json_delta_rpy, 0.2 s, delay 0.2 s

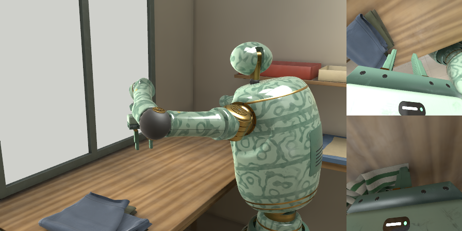R 508 -584 14, 0 -2 -100, 99 -15 0, 0. L 430 324 237, -1 0 -100, -66 -75 1, 41. Base. Camera -360 1364 685, 52 -82 -25, -84 -53 -1

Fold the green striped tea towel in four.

{"right": {"position": {"x": 19.1, "y": 16.4, "z": 0.0}, "rotation": {"roll": 0.4, "pitch": 0.6, "yaw": 1.6}}}
